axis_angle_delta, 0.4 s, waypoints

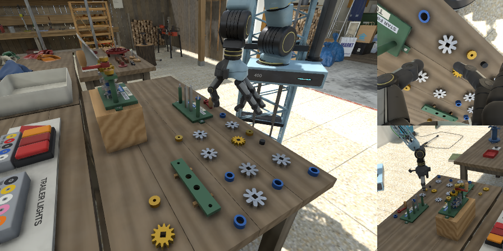R 483 -144 111, 0 -1 -100, 13 99 -1, 60, tips 0 -46 176, 30 123 159, 0 37 178, -30 122 159. Base. Camera 1179 -36 436, -79 -31 -52, -36 93 -2

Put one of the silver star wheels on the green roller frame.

position: -1.5 2.6 -6.1; rotation: 0.50 -0.50 -0.71 0.7; gripper: 6.1; thumb: 0.0 0.3 0.0; index: 0.0 0.2 -0.2; middle: 0.0 0.3 0.0; ring: 0.0 0.2 -0.2
base: 0.0 0.0 0.0
